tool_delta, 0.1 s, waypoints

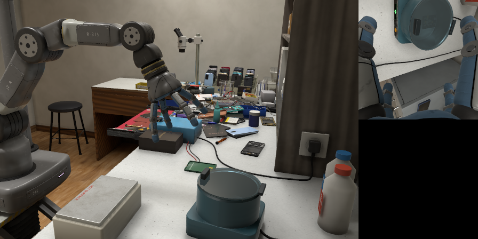R 6 222 697, 45 88 -13, 41 -33 -85, 126, tips 0 -72 123, 73 0 123, 0 73 123, -73 0 123. Camera 487, 0 29 96, 100 -2 0

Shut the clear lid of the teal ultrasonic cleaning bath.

done
